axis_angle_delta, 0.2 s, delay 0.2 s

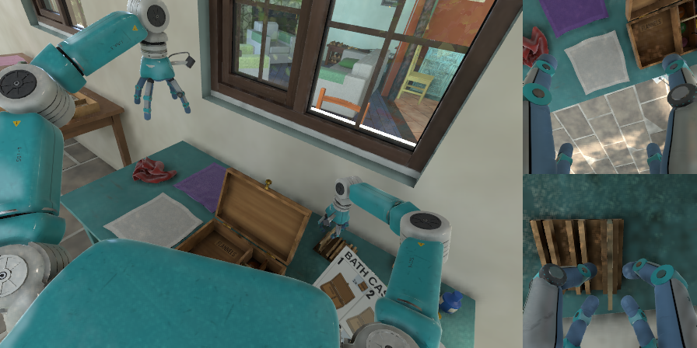R 577 -289 86, 1 1 -100, 97 24 1, 40, tips 0 -27 123, 27 0 123, 0 27 123, -26 0 123. L 500 282 506, 0 0 -100, 0 -100 0, 126, tips 0 73 123, 73 0 123, 0 -73 123, -73 0 123. Base. Camera -104 -91 811, 78 10 -61, 20 -97 10

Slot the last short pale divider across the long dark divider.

right position: 0.1 0.0 -2.3; rotation: -0.09 0.32 -0.94 0.2; gripper: 4.0; index: 0.0 0.0 0.0; middle: 0.0 0.0 0.0; ring: 0.0 0.0 0.0
left position: 0.0 0.0 0.0
base: 0.0 0.0 0.0
